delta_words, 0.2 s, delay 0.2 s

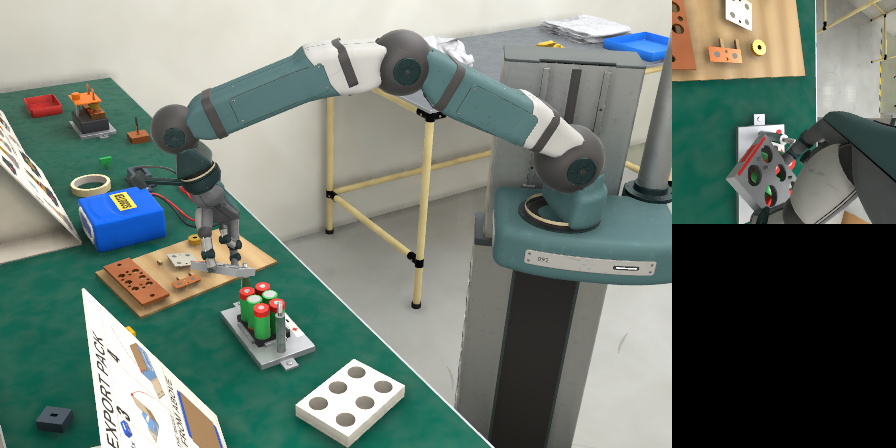R -179 637 1030, 14 83 -54, 40 45 80, 37, tips 15 10 124, 15 79 126, 7 45 63. Base. Camera 776, 0 48 88, 100 -1 0

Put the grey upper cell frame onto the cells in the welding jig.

R right 24 down 1 near 2 tipaway 8 cw 14 tipright 6 close 15t500512499i501488499m500500500 B500500500
